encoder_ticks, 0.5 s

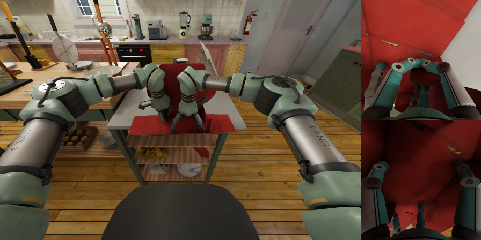R joints 97 13 -97 77 -115 104 32, 551 -35 855, 0 0 -100, -100 2 0, 142, tips 0 -80 147, 69 40 147, -70 40 146. L joints 96 22 -95 80 -116 96 82, 592 84 865, 12 -9 -99, 60 80 0, 2, tips 0 4 146, 4 -4 145, -15 8 144. Torso joints 243. Base. Head 0 42. Camera 104 0 1286, 74 0 -67, 0 -100 0
3150,2196,940,2928,740,3229,2415,142,0,-80,147,69,40,147,-70,40,146,3141,2296,970,2954,724,3143,2977,2,0,4,146,4,-4,145,-15,8,144,243,0,0,2048,2048,2526

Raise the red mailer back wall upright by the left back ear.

3133,2197,936,2920,736,3216,2414,142,0,-81,147,71,37,147,-72,38,146,3104,2291,960,2939,723,3130,2981,37,0,-22,126,-25,14,117,25,15,117,242,0,0,2048,2049,2526
